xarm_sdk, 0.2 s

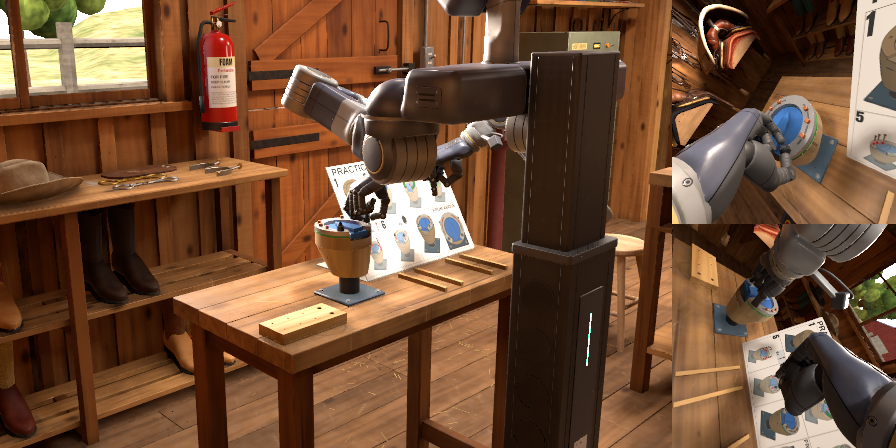R 369 -245 1018, 25 0 -97, 63 76 16, 0, tips 21 44 80, 17 48 125, 7 44 74, -10 40 66, -22 39 60. L 404 -42 970, 0 0 -100, -59 -81 0, 6, tips 17 -31 107, 18 -62 108, 6 -43 74, -10 -40 66, -21 -39 60. Base. Camera -748 1137 1394, 71 -66 -25, -69 -73 -1
right.set_servo_cartesian([369.5, -245.1, 1017.7, 170.4, 11.1, 138.2])
right.set_gripper_position(0)
right.move_thumb(21.2, 44.1, 80.2)
right.move_index(17.4, 47.9, 124.6)
right.move_middle(6.6, 44.0, 73.9)
right.move_ring(-10.3, 40.0, 66.4)
right.move_little(-22.4, 38.8, 59.5)
left.set_servo_cartesian([404.1, -41.7, 969.8, 179.9, -0.3, -36.1])
left.set_gripper_position(57)
left.move_thumb(17.2, -31.3, 106.5)
left.move_index(17.8, -62.1, 107.9)
left.move_middle(6.1, -43.5, 74.0)
left.move_ring(-9.7, -40.1, 66.2)
left.move_little(-21.4, -38.8, 59.5)
base.move(0.0, 0.0, 0.0)

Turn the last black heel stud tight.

right.set_servo_cartesian([369.5, -245.0, 1017.7, 170.4, 11.1, 138.2])
right.move_thumb(21.1, 44.2, 80.2)
right.move_index(17.4, 47.8, 124.9)
right.move_ring(-10.4, 40.0, 66.3)
right.move_little(-22.2, 38.8, 59.3)
left.set_servo_cartesian([404.5, -41.4, 969.6, 179.9, -0.2, -36.9])
left.set_gripper_position(32)
left.move_thumb(17.2, -32.4, 106.4)
left.move_index(17.8, -59.5, 107.9)
left.move_middle(6.1, -43.5, 74.2)
left.move_ring(-9.8, -40.1, 65.7)
left.move_little(-21.2, -38.8, 59.6)
base.move(0.2, 0.1, 0.0)
